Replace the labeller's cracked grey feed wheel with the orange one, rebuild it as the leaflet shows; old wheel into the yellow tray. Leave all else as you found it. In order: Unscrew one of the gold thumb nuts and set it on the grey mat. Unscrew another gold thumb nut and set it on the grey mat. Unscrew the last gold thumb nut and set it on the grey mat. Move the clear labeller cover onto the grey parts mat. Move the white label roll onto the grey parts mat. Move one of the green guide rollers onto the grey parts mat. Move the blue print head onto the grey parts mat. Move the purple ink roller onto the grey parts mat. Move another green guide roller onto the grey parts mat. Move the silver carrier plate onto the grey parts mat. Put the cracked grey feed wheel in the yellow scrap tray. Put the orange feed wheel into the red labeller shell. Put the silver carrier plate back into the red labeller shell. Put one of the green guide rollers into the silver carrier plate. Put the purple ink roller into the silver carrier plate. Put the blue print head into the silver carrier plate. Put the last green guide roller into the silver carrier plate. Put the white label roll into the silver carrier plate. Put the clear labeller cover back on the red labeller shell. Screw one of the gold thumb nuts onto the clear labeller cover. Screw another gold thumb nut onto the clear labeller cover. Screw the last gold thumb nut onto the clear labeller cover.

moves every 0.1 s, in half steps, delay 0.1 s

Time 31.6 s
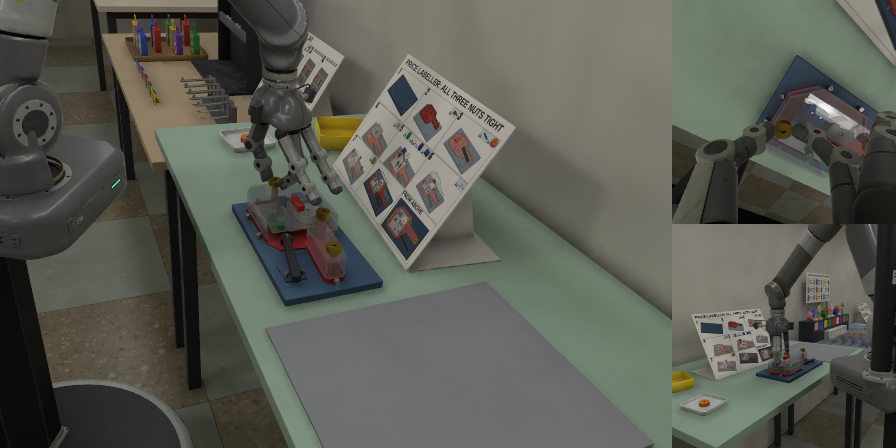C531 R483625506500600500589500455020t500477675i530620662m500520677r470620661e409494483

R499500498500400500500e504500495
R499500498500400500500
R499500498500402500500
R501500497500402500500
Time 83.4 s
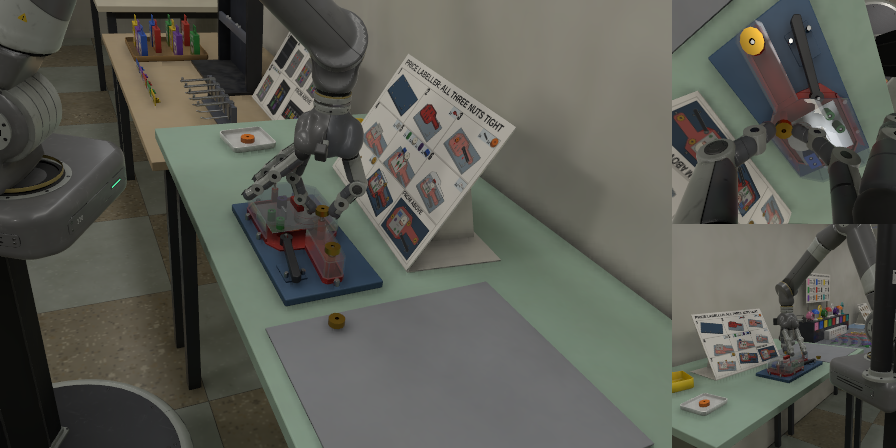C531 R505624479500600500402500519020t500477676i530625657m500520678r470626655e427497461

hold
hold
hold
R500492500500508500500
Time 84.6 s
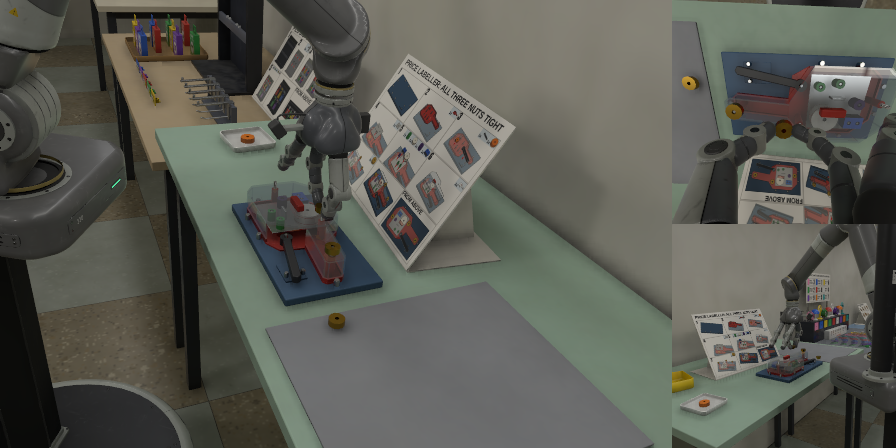C531 R505619469500600500482500598020t500477676i530625657m500520678r470626655e423495462

R497498430500604500500
R497500423500604500500
R498500420497604499500
R497500418498606501500e504502499
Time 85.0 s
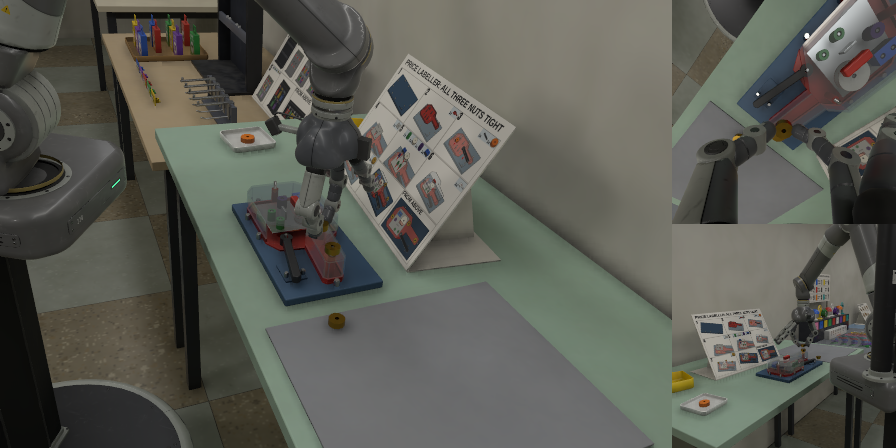C531 R505618452500600500560500580020t500477676i530625657m500520678r470626655e422495460

R498500420500606500500
R499500422499604498500
R496500421499604498500
R497500430500604500500
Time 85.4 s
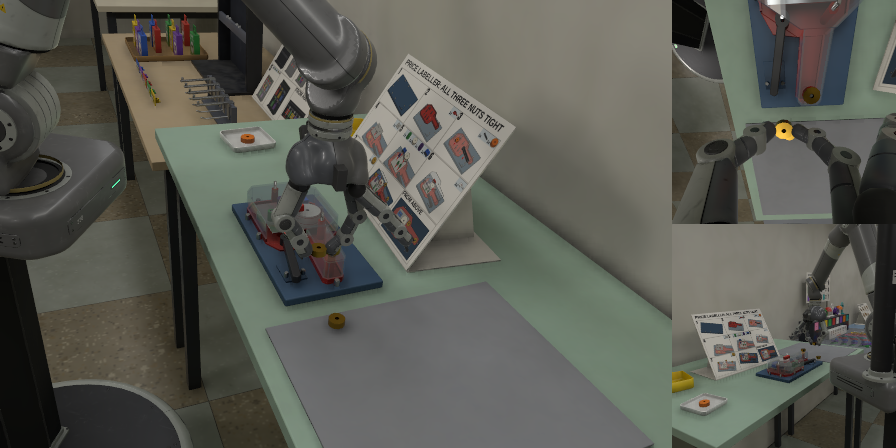C531 R504619434500600500599500511020t500477676i530625657m500520678r470626655e424496459

R498500439500602500500
R499508451498586501500
R498518461498564501500
R500538474499534498500
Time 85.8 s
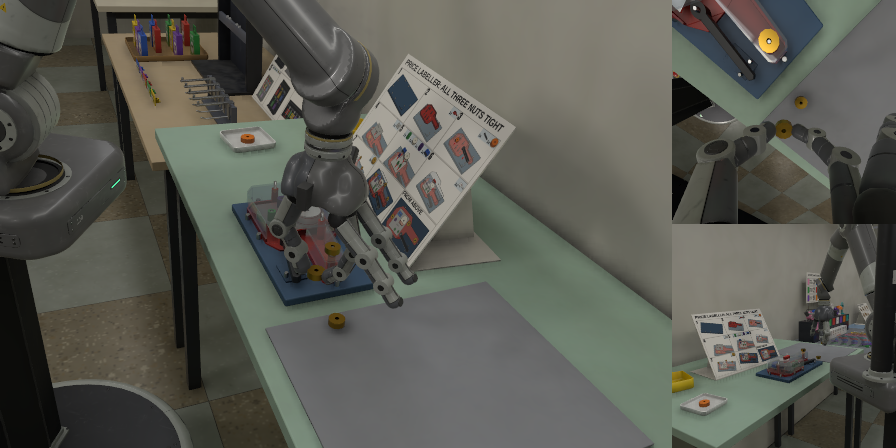C531 R503621422499600500585501447020t500477676i530625657m500520678r470626655e429498459

R500556486499510498500
R498568494
R499572498500500500500
R500558500
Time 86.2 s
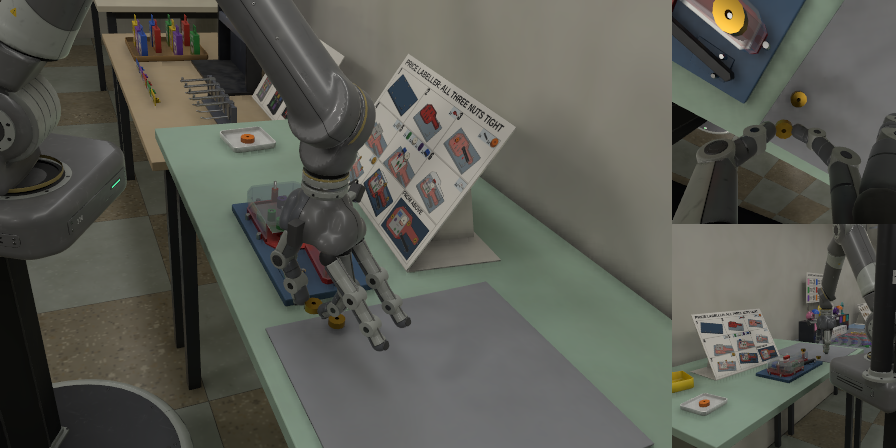C531 R503635420499600500582501442020t500477676i530625657m500520678r470626655e437503458

R500536500
R498516501
hold
hold
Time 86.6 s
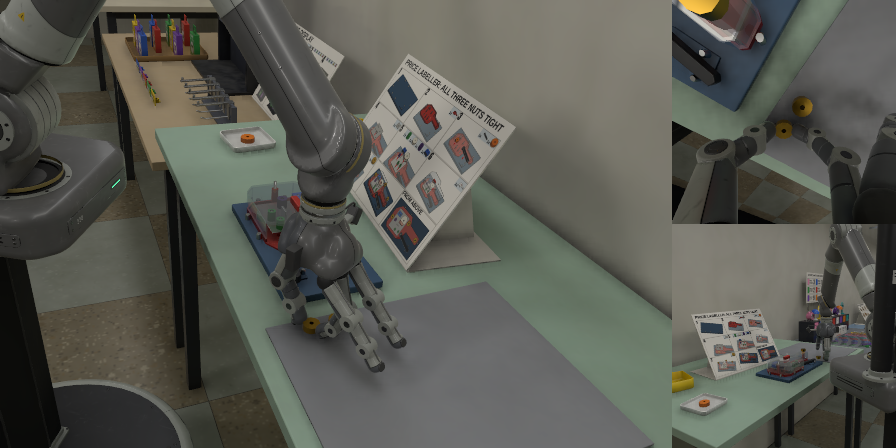C531 R503640420500600500582500442020t500477675i530625657m500520678r470626655e440504457

Rt500506498m500491497
Rt500502499i500501500m500497499
Rt500499500m500501500
Rt500498500m500502500
R500500500500502500500t500497500m500503500
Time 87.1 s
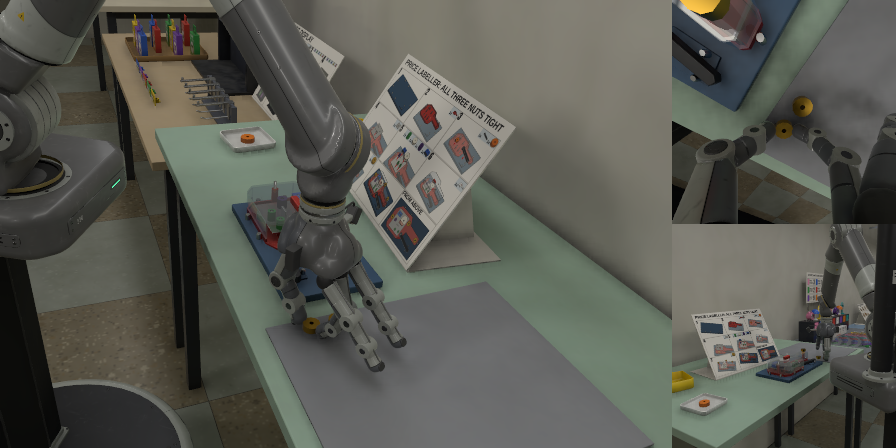C531 R503640420500600500582500442022t500476676i530625656m500522678r470626655e440504457

Rt500495500m500504500
Rt500495500i500499500m500505500r500499501
Ri500499501
hold
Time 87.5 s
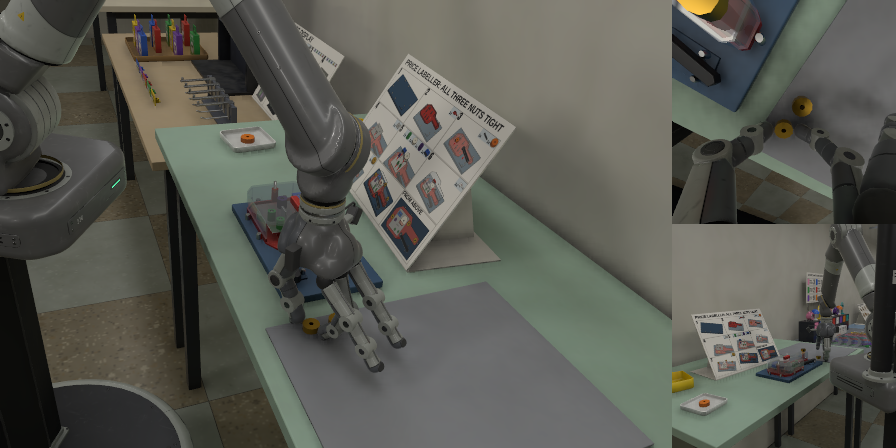C531 R503640420500600500581500442031t500472676i530624657m500526678r470626656e440504457

hold
R500498500t500499500
R500486500
R500476500
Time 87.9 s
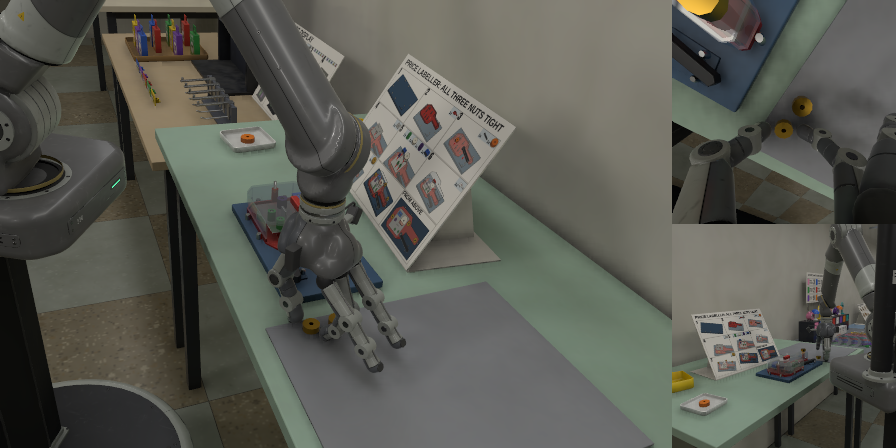C531 R503640420500600500581500442034t500470676i530625657m500528678r470625656e439504457

R500470500e485490510
R500472500
R500484500500500500500
R500496500
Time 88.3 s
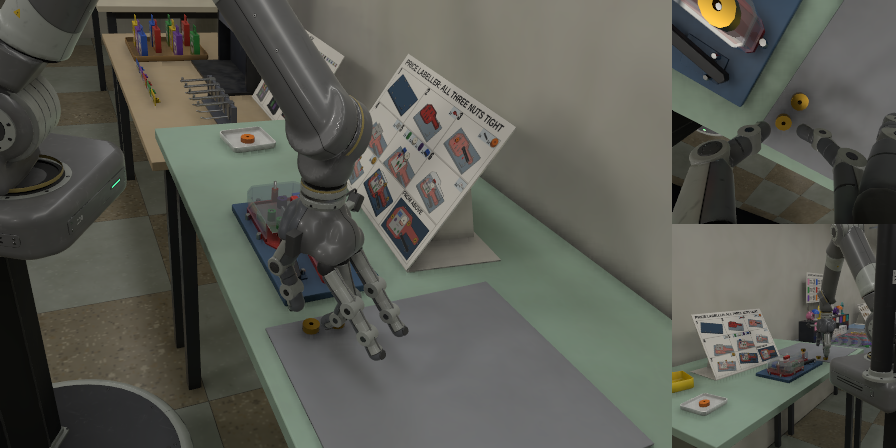C531 R503634420500600500581500442035t500470676i530625657m500528678r470625656e436502459

hold
hold
hold
hold
R500478500
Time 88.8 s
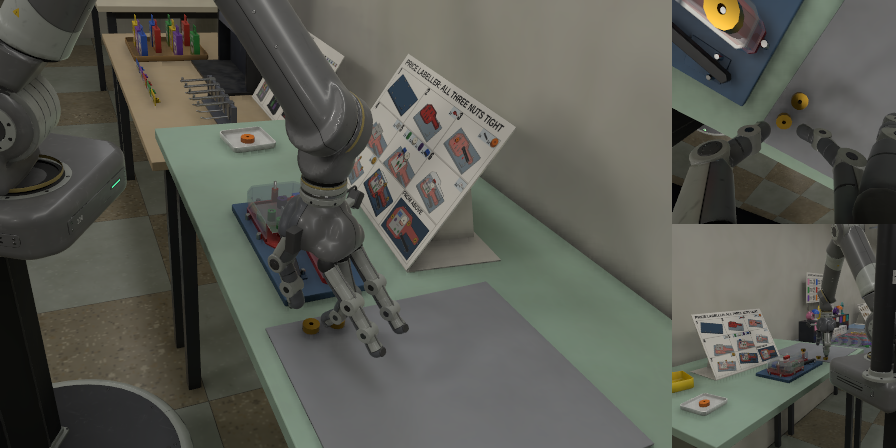C531 R503634420500600500581500442035t500470676i530625657m500528678r470625656e437502459

R500456500
R499442503500502500500
R502444506500508500500
R503458515500530500500
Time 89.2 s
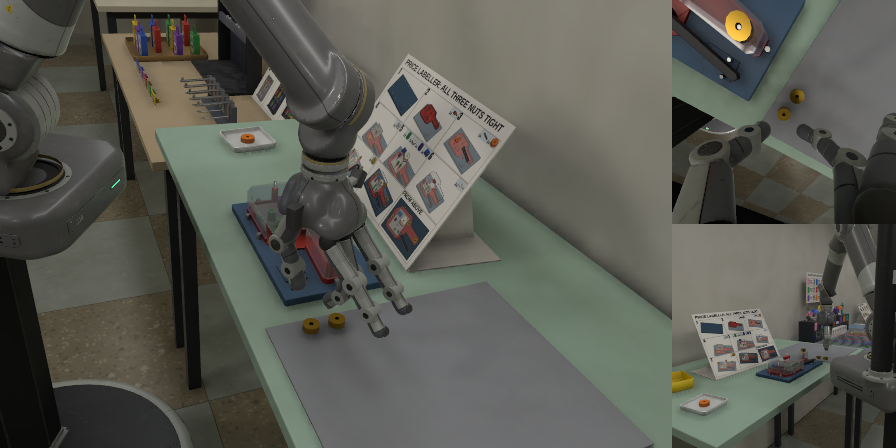C531 R503622421501600500580499440035t500470676i530625657m500528678r470625656e430498459

R504474521501556502500
R506486524501576502500
R508492526500588500500
R507496529500592500500
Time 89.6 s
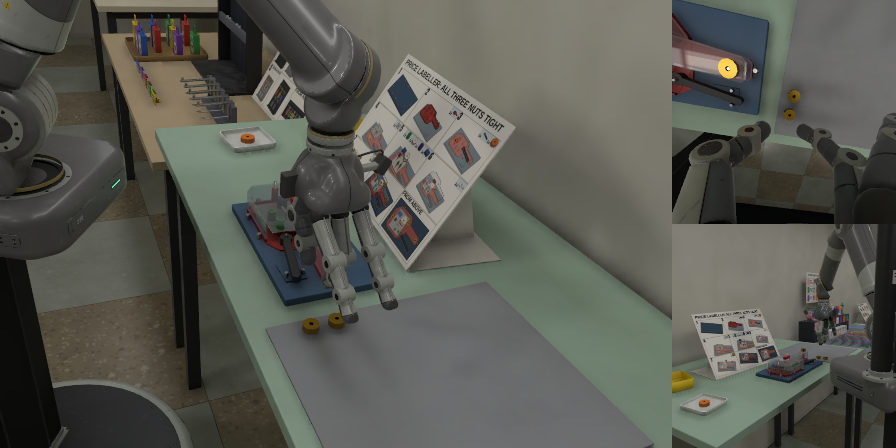C531 R505618426501600500536500407035t500470676i530625657m500528678r470625656e428498464

R506500532500594500500
R509502535500594500500
R509500539500594500500e507508543
R510500544500594500500
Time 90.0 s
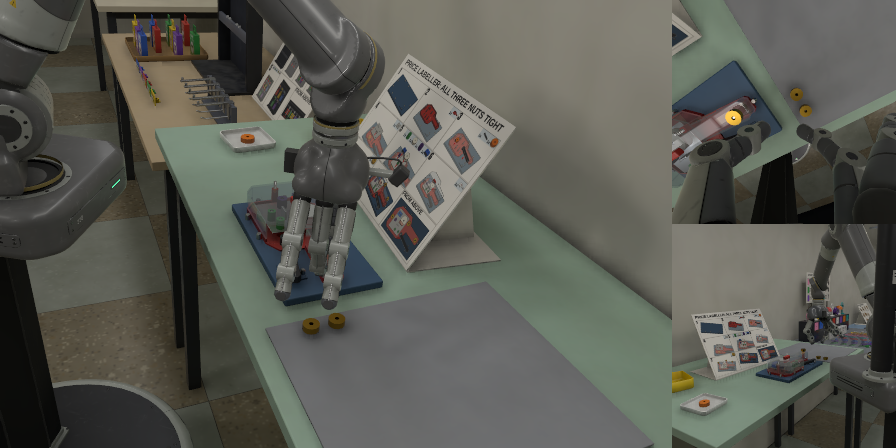C531 R506618434500600500464500407035t500470676i530625657m500528678r470625656e429499472

R510500544500596500500
R510500541500598500500
R508500538500600500500
R507500533500602500500
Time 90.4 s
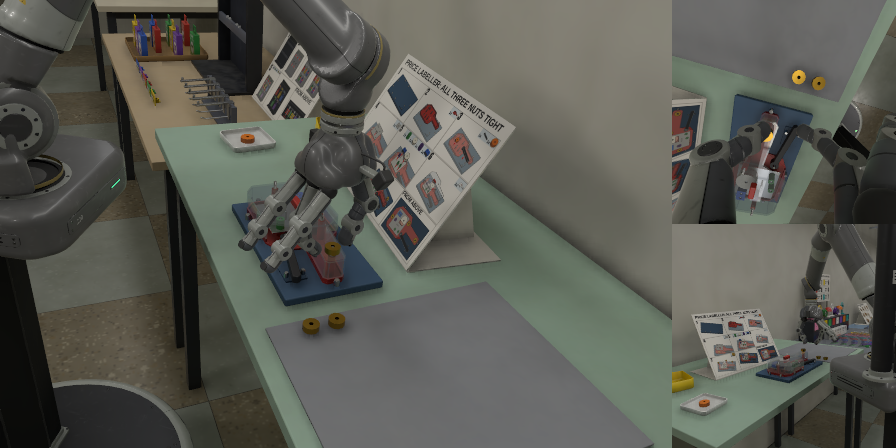C531 R509618443500600500409500458035t500470676i530625657m500528678r470625656e431502482

R506502527500604500500
R506502524500606500500
R506502524500606500500
R505504523500602500500
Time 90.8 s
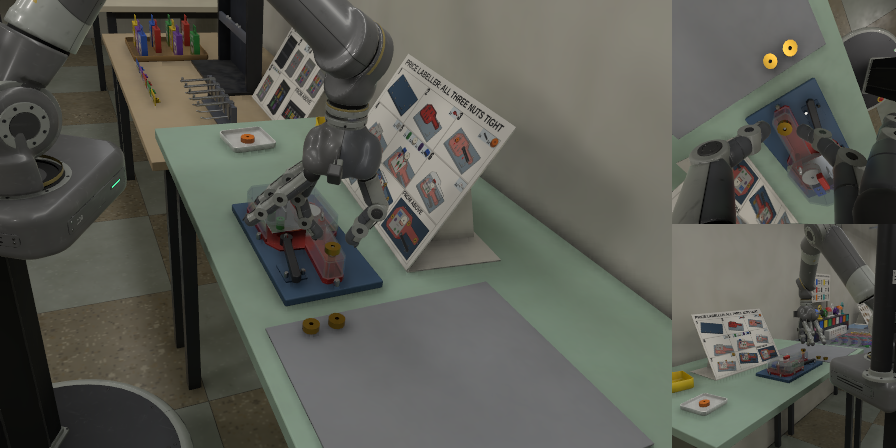C531 R510618449500600500408500539035t500470676i530625657m500528678r470625656e433508496

R504506517500582500500e516548568
R502506511500554500500e519554569
R502504506500528500500e512540544
hold
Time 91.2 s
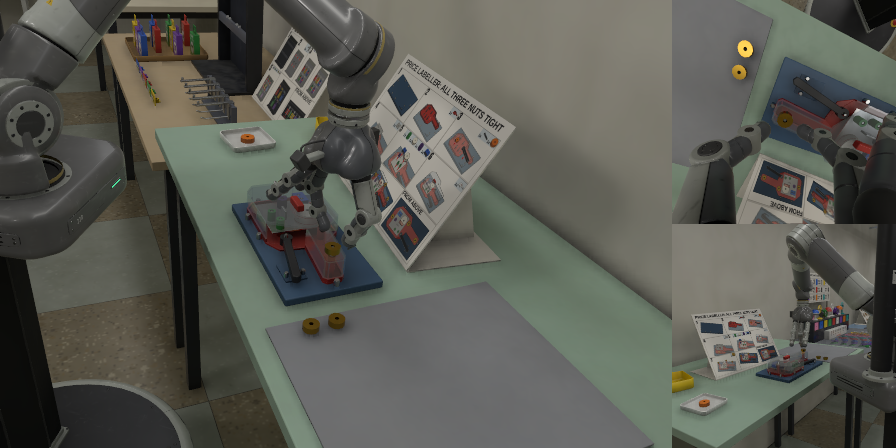C531 R511619452500600499435500576035t500470676i530625657m500528678r470625656e436518509

hold
hold
hold
hold
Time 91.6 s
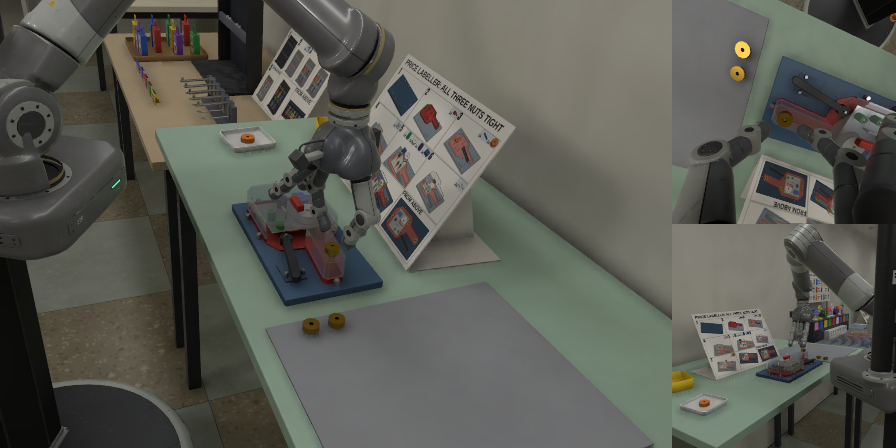C531 R511619452500600500435500576035t500470676i530625657m500528678r470625656e436518509

R496512498e507516514
R494524499502500499500e515530526
R497528499e515530523
R497522499e511524517
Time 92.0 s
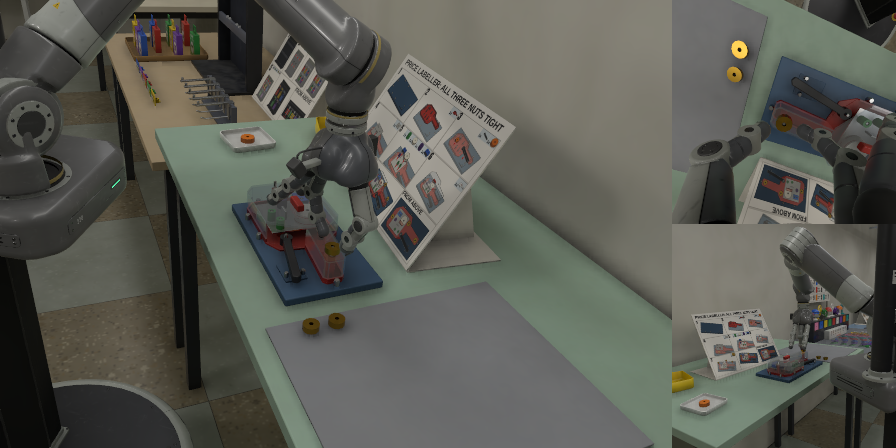C531 R510623452500600500435500576035t500470676i530625657m500528678r470625656e439523513

R499512498
hold
hold
R498500501t500504500m500496500e503508508
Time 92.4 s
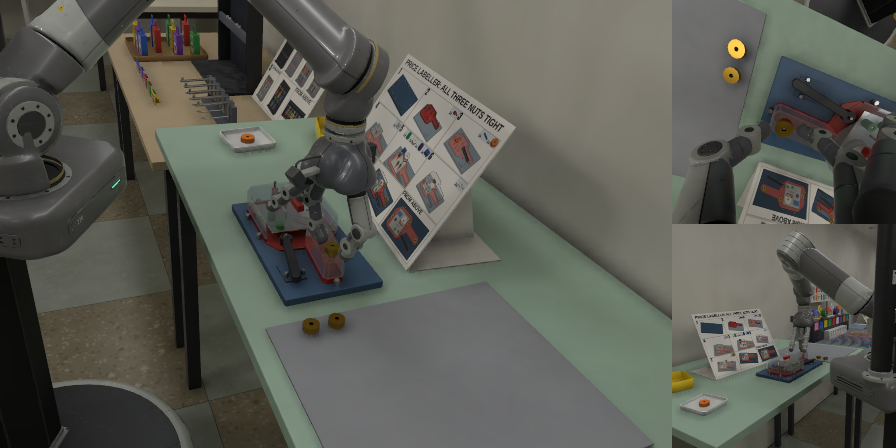C531 R510625452500600500435500576035t500470676i530625657m500528678r470625656e440525514

R498502501t500505500m500495500e504514514
R500502500498500501500
Rt500505500m500495500
Rt500505500m500495500
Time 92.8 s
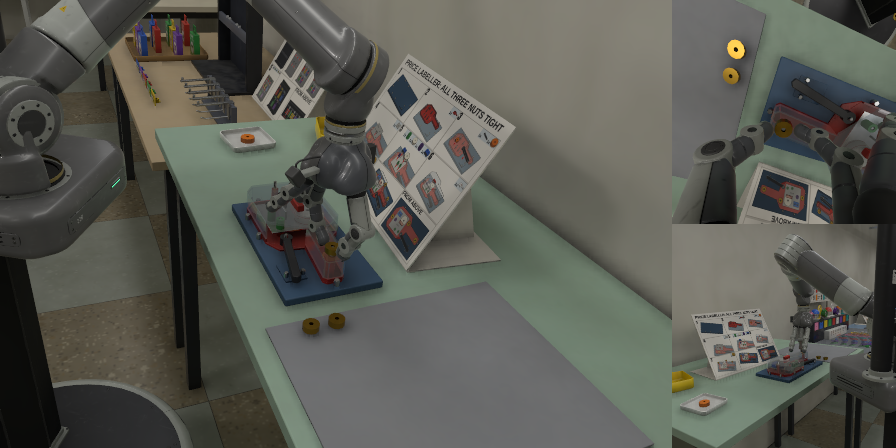C531 R510625452500600500435500576025t500474676i530625657m500523678r470625656e440527516

hold
Rt500502500m500497499r500499501
Rt500504498i500497503m500492497r500494505
Rt500507497i500492506m500487495r500493506
Rt500508497i500491508r500493506
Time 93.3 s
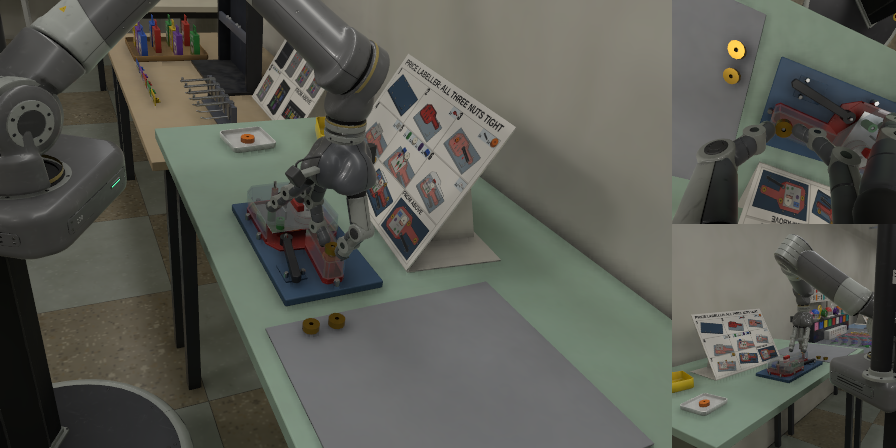C531 R510625452500600500435500576021t500477676i530623658m500520678r470622659e440527516

Rt500509497i500492506m500487495r500492506
Ri500492506r500492506
Ri500504497r500505496
Ri500506496r500506496
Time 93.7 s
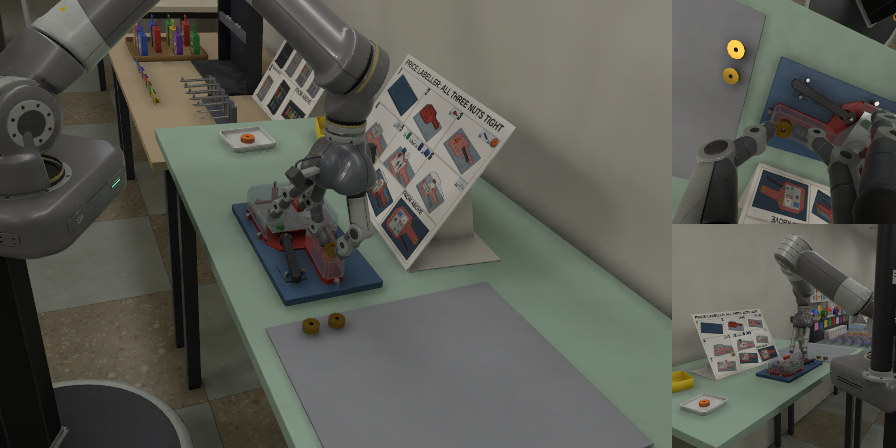C531 R510625452500600500435500576019t500477675i530613666m500520678r470613666e440527516

Ri500505496r500506496
Ri500502498r500504496
Ri500502498r500502498
Ri500505496
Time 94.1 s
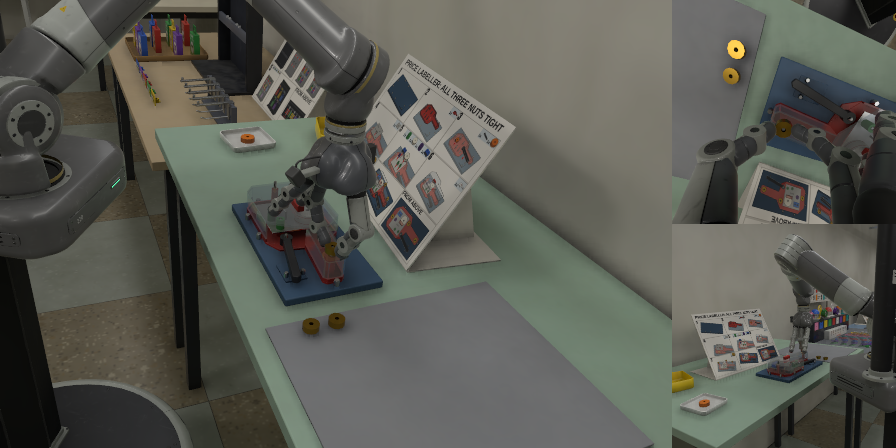C531 R510625452500600500435500576019t500477675i530619662m500520678r470621661e440527516

Ri500505495r500505496
hold
hold
hold
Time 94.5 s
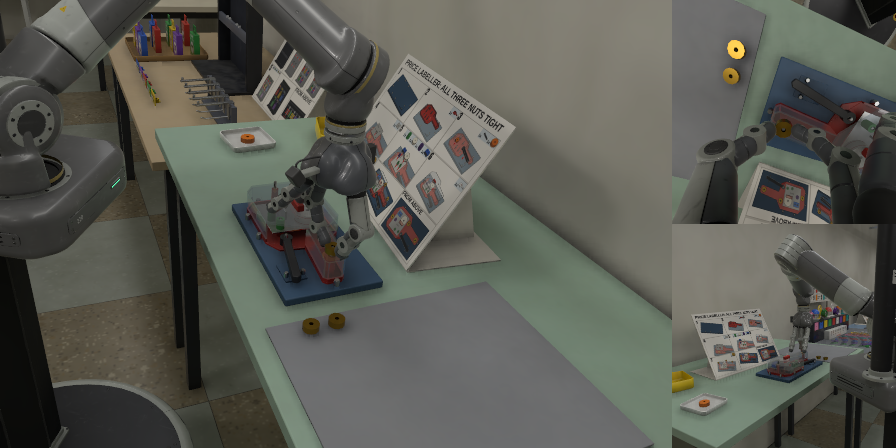C531 R510625452500600500435500576019t500477675i530621661m500520678r470626656e440527516

R500500500500450500500i500507494
R499500498500402500500i500507494
R499500498502386499500
R499500498500384500500
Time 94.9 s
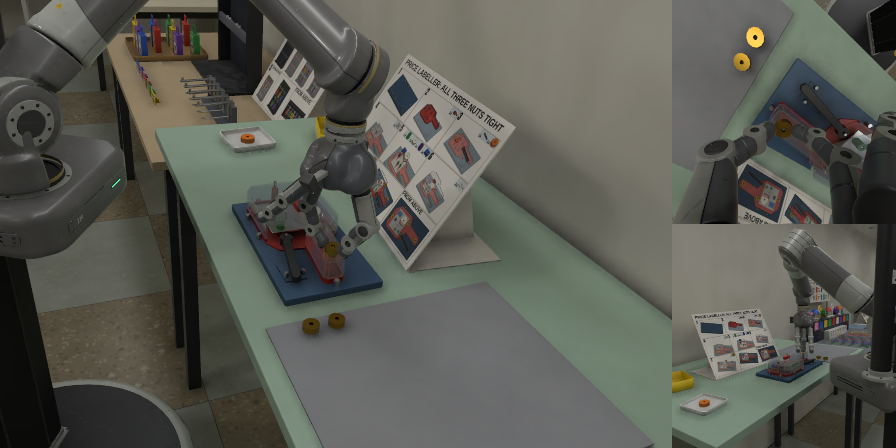C531 R510625452500600500407500537019t500477675i530624658m500520677r470626656e438518507

R500500500500386500500
R500500500500386500500
R500500500500386500500
R500500500500386500500
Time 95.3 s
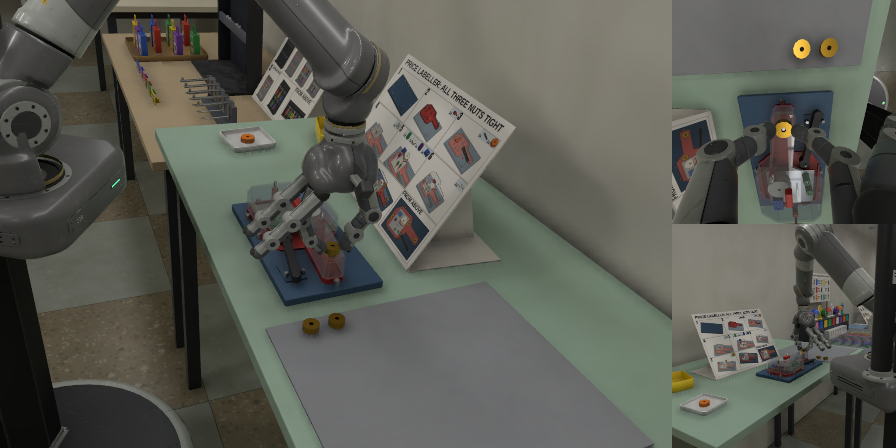C531 R510625452500600500414500449019t500477675i530626656m500520677r470626656e434508494

R500500500500386500500
R500500500500388500500
R500500500500390500500
R500500500500390500500
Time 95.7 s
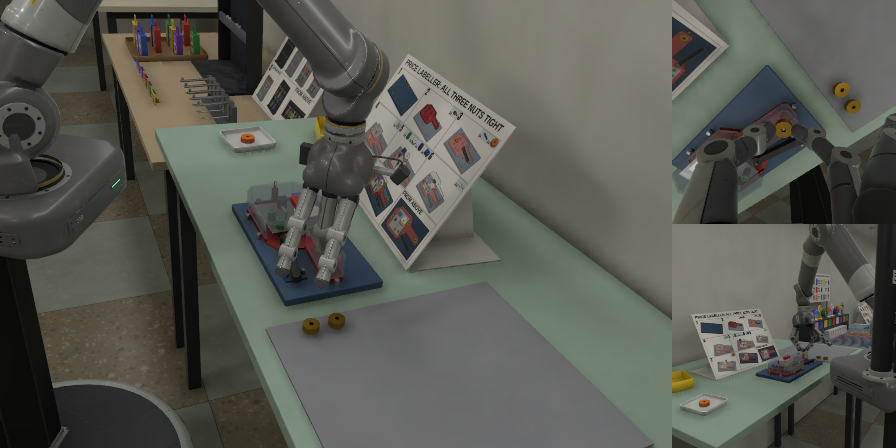C531 R510625452500600500485500401019t500477675i530626656m500520677r470626656e432503482

R500500500500390500500
R500500500500392500500
R500500500501394502500
R500500500501396502500
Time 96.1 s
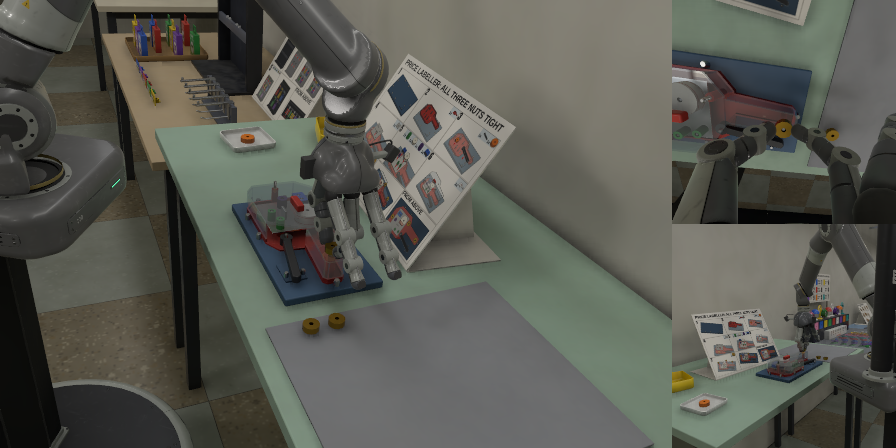C531 R510625452500600500565500424019t500477675i530626656m500520677r470626656e432500474

R500500500500396500500
R498500501500396500500
R500500500500398500500e498498482
R500500500500398500500
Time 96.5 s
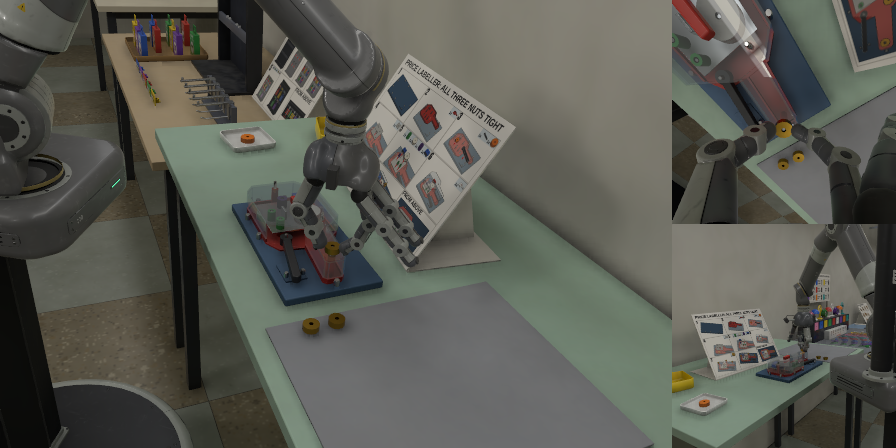C531 R510625452500600500600500495019t500477675i530626656m500520678r470626656e431499469

R500500500500396500500
R500500500501396502500
R500500500501396502500
R500502500500396500500
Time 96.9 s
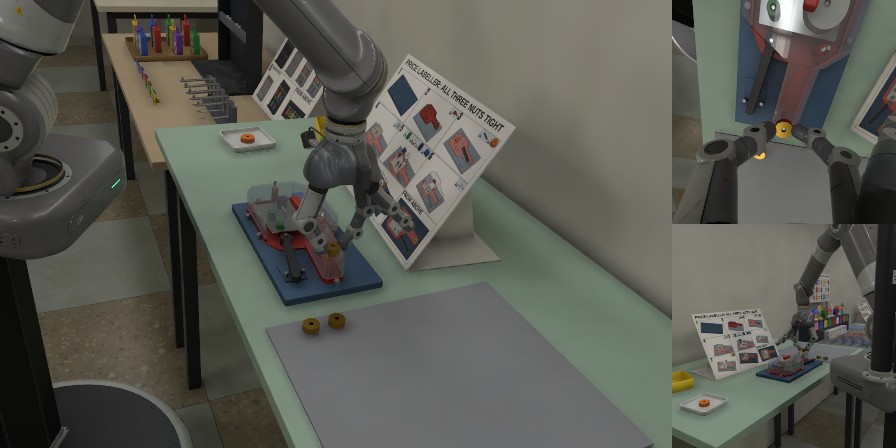C531 R510625452500600500572500569019t500477675i530626656m500520677r470626656e430499463

R497500499500396500500
R497500499500398500500
R500502500500400500500
R500502500500402500500
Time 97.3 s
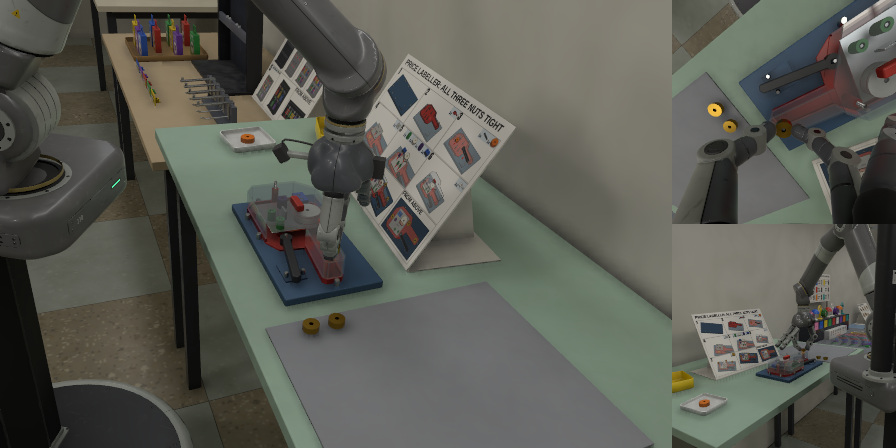C531 R510625452500600499500501600019t500477675i530626656m500520677r470626656e430498459

R500500500501402502500e500500488
R500500500501400502500
R500502500500400500500
R499502498500406500500
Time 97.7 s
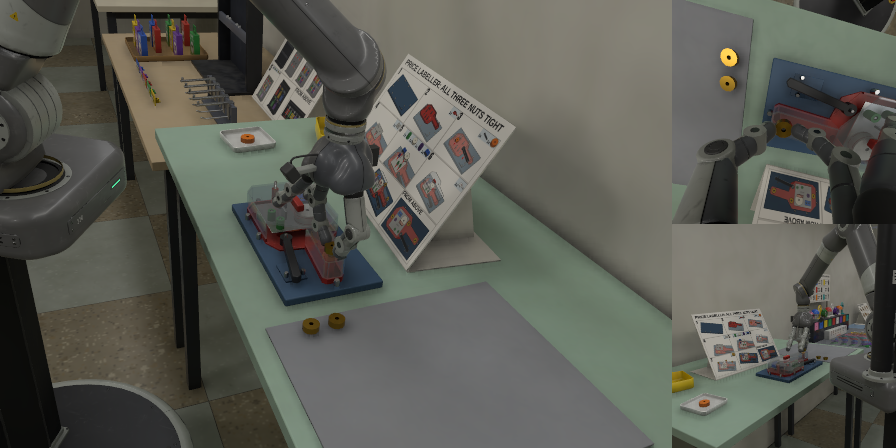C531 R510625452500600500430500571019t500477675i530626656m500520677r470626656e430498456

R500500500500440500500
R500502500500480500500
hold
hold
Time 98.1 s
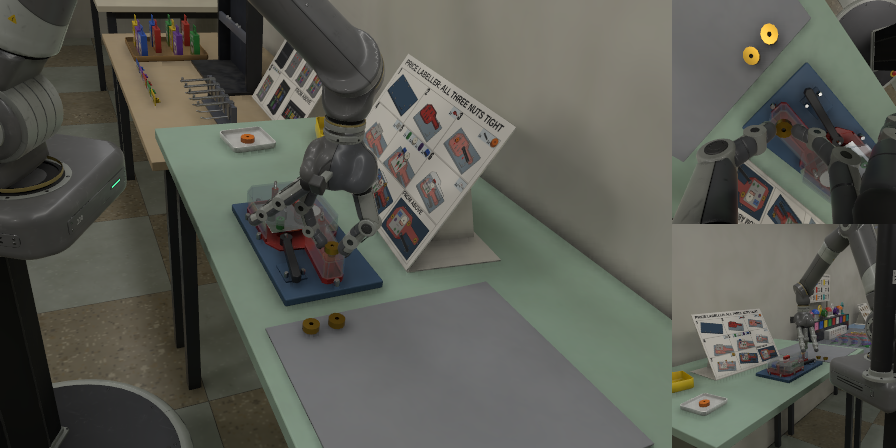C531 R510625452500600499409500541019t500477675i530626656m500520677r470626656e429498454

Rt500505499m500493498
R500500500500506500500t500501500m500499500
R500500500500508500500t500499500m500501500
R500502500500510500500t500497500m500502500
R500502500501524502500t500496500m500503500
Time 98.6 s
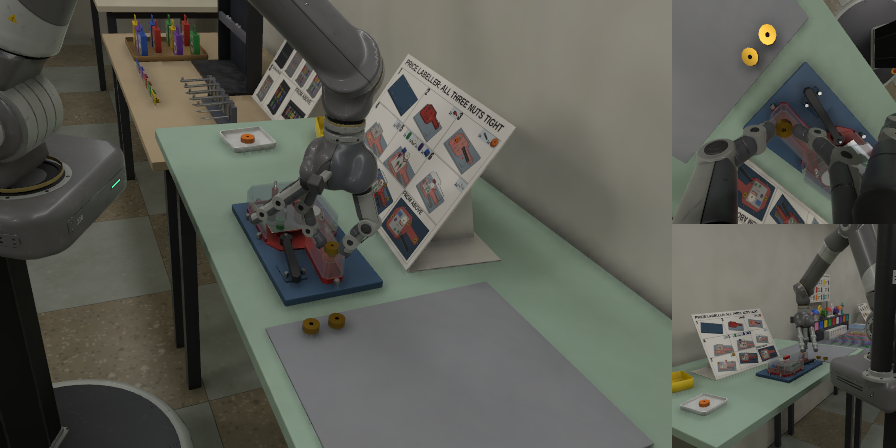C531 R510625452500600499411501545022t500476676i530626656m500521678r470626656e429498454

R500500500500540500500t500494500m500506500
R500498500500566500500t500494500i500499501r500499501
R500496500500590500500t500496500
R502496499500600500500
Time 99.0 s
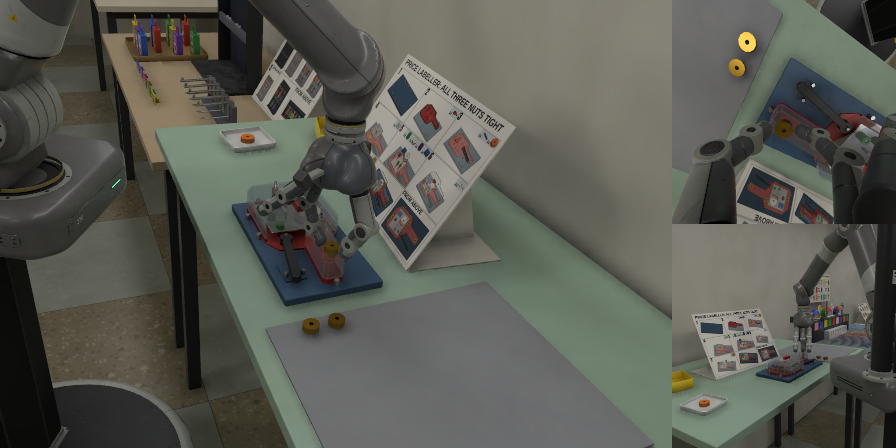C531 R510625452500600500436500577033t500471676i530626656m500527678r470626656e430498457

R500498500500600500500
R499500498500600500500e499500524
R500500500500600500500
R501500502500600500500
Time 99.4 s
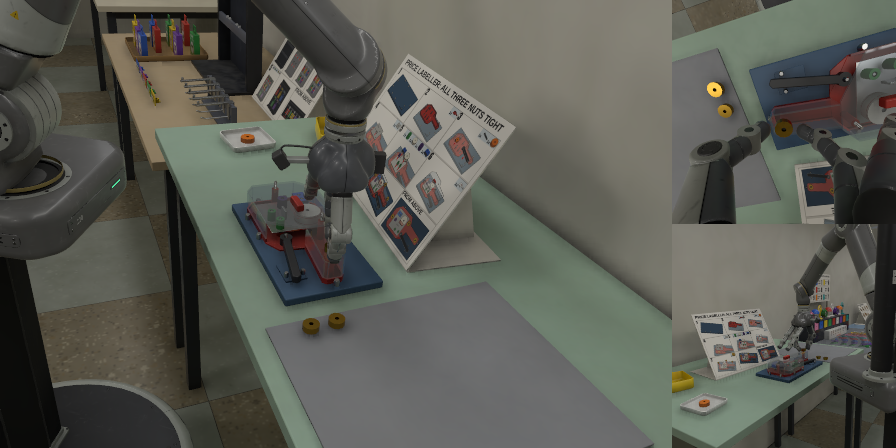C531 R510625452500600500510500600035t500469676i530625656m500528678r470625657e430499461

R500500500500600500500
R499500498500600500500
R500500500500600500500
R500500500500600500500
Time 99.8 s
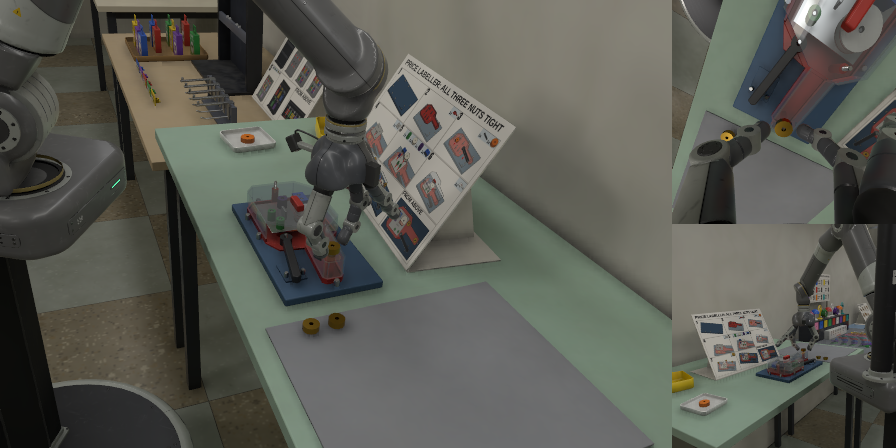C531 R510625452500600500577500563035t500469676i530625656m500528678r470625657e430499465

R500500500500600500500
R498500501498600501500
R500498500500602500500
R500498500499604498500e501504531
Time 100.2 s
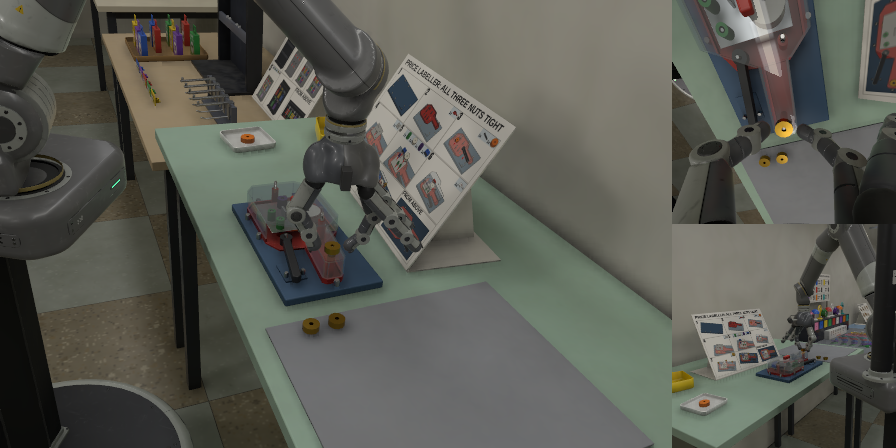C531 R510625452500600500599500490035t500469676i530625656m500528678r470625657e430499469

R500500500500604500500
R499502503500604500500
R500500500500606500500
R499500498500606500500
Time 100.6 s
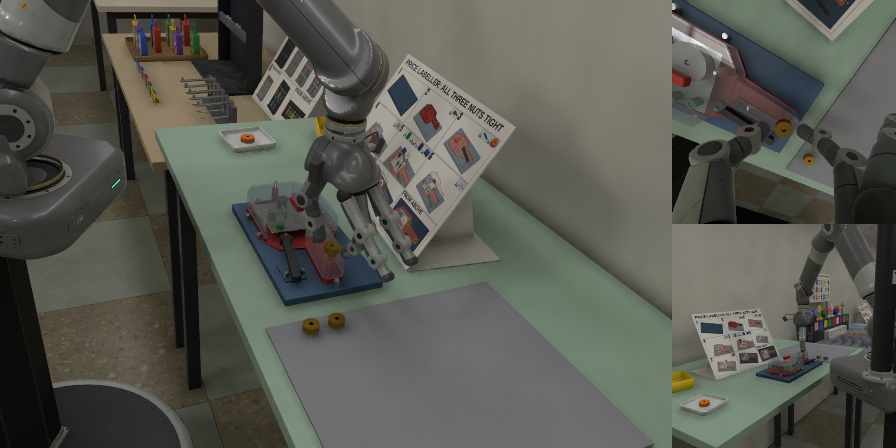C531 R510625452500600500560500420035t500469676i530625656m500528678r470625657e431501476

R500500500500606500500
R501500502500608500500
R500500500500610500500e506516546
R500500500500610500500
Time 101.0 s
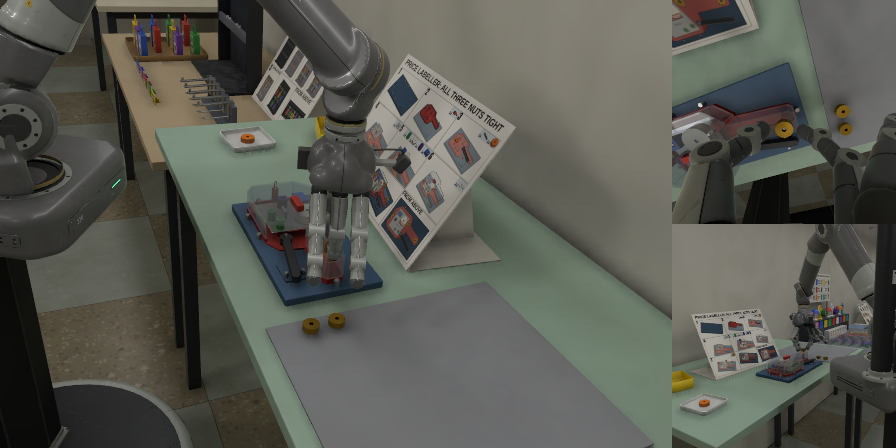C531 R510625452500600500480500402035t500469676i530625656m500528678r470625657e432503484

R501500502498610501500
R500500500498610501500
R500502500500610500500
R500502500500610500500
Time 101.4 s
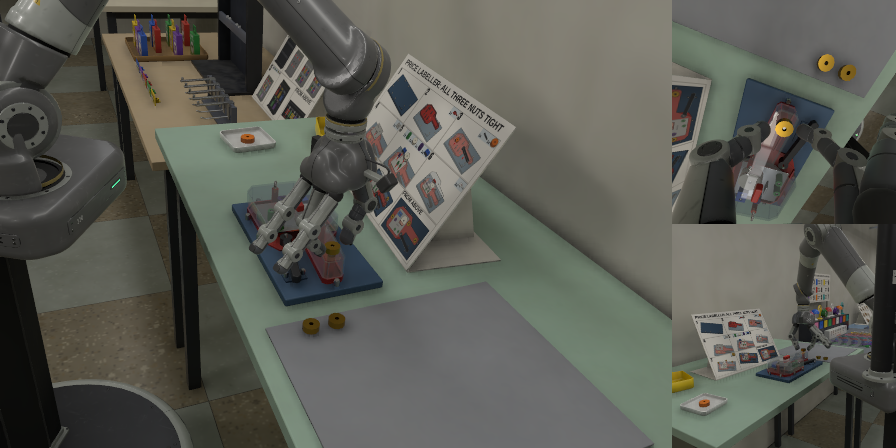C531 R510625452500600500412500452035t500469676i530625657m500528678r470625657e434509495

R500500500500610500500
R500500500500608500500
R499502498498610501500
R500502500498610501500
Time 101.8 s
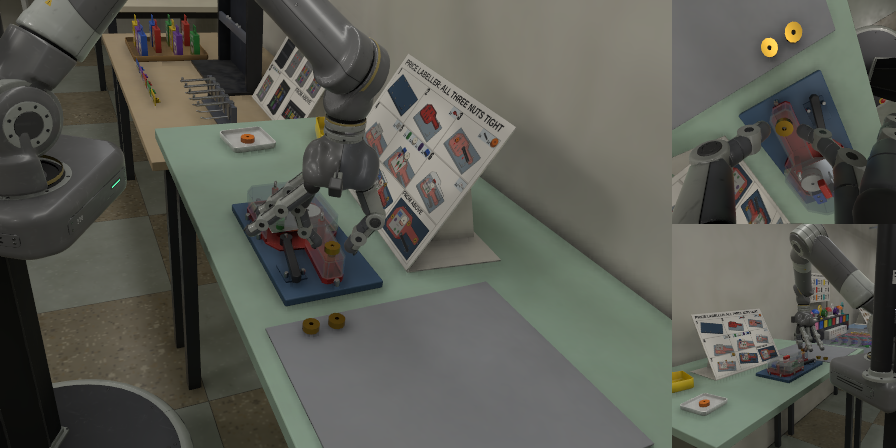C531 R510625452500600500407500536035t500469676i530625657m500528678r470625657e438519509

R501500502500584500500
R500500500500538500500
hold
hold
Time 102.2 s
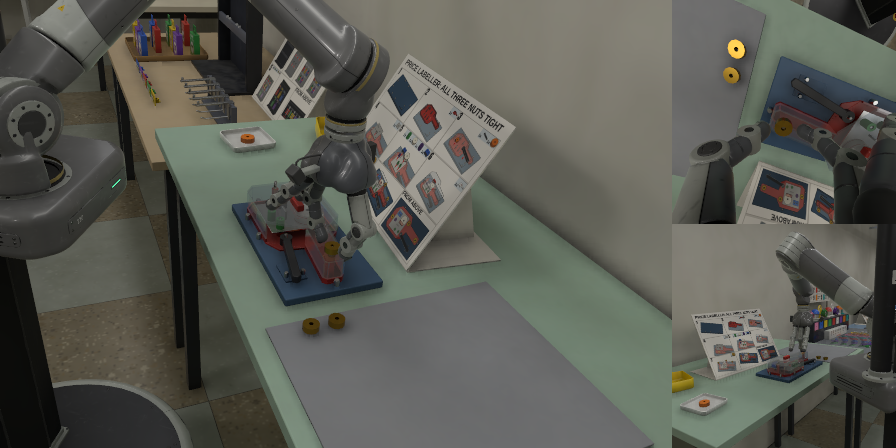C531 R510625452500600500436500577035t500469676i530625657m500528678r470625657e440526515

hold
R499502498t500505500m500495500
R499504498
Rt500505500
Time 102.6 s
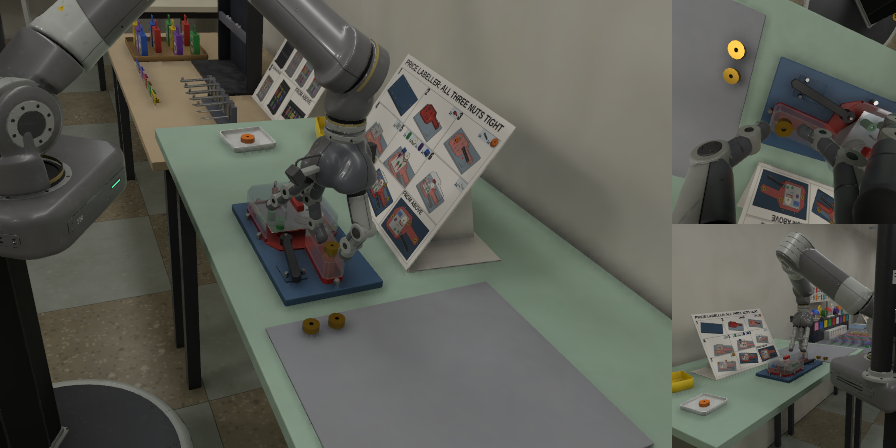C531 R510625452500600500435500576032t500471676i530625657m500526678r470625657e440526515

Rt500505500m500495500
Rt500505500m500495500
Rt500505500
Rt500502499i500499501m500496498r500499501
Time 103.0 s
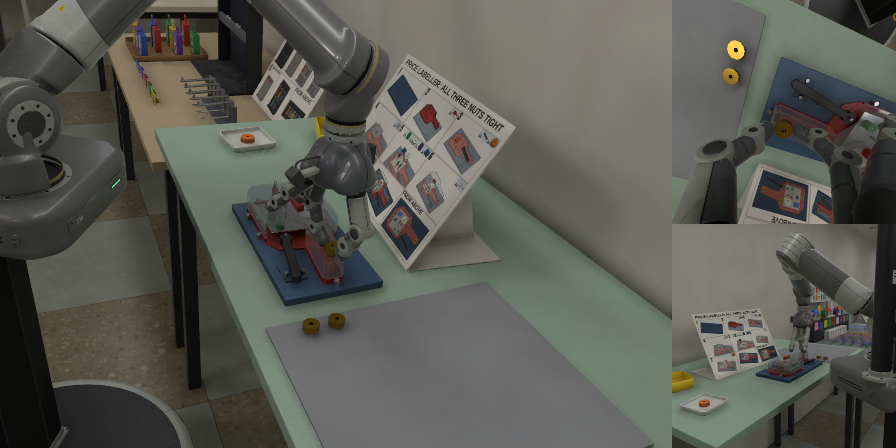C531 R510625452500600500435500576022t500476676i530625657m500522679r470625657e440526515

Rt500505497i500495504m500491496r500495504
Rt500507497i500491508m500487495r500491508
hold
Rt500508498i500492506r500492506
Ri500491507r500491507
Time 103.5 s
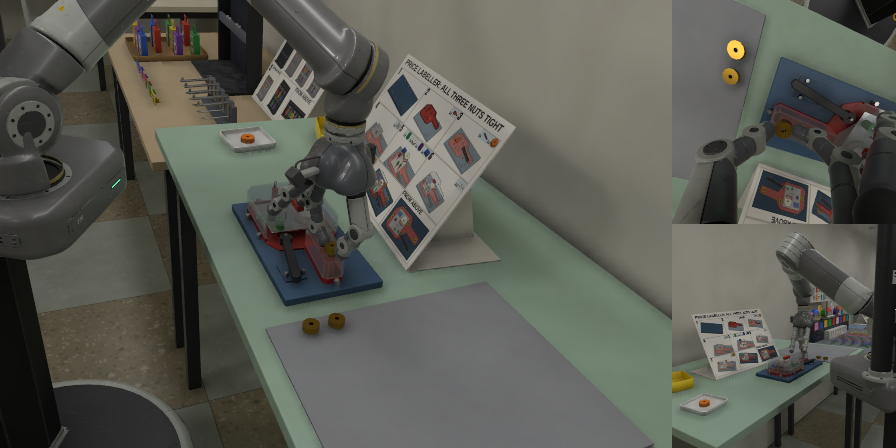C531 R510625452500600500435500576021t500476675i530618663m500520677r470618663e440526515

Ri500502498r500502498
Ri500502498r500502498
Ri500502498r500502498
Ri500502498r500502498
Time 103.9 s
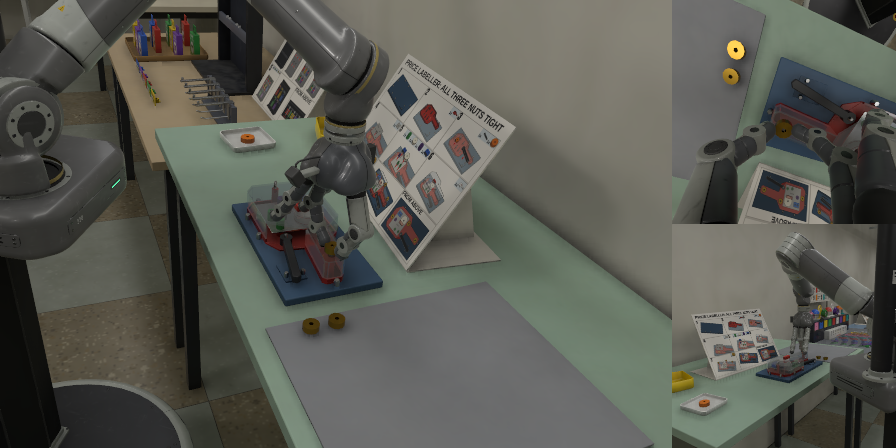C531 R510625452500600500435500576021t500477676i530611668m500520678r470611668e440526515

Ri500503498r500503498
Ri500503498r500503498
hold
hold
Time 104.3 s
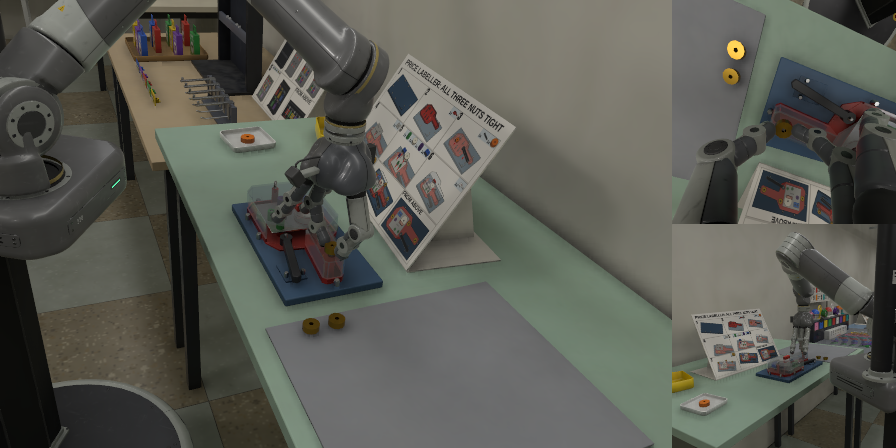C531 R510625452500600500435500576021t500477676i530608670m500520678r470608670e440526515

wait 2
Ri500507495r500507495
hold
Ri500507495r500507495
Ri500507494r500507494
Ri500507494r500507494
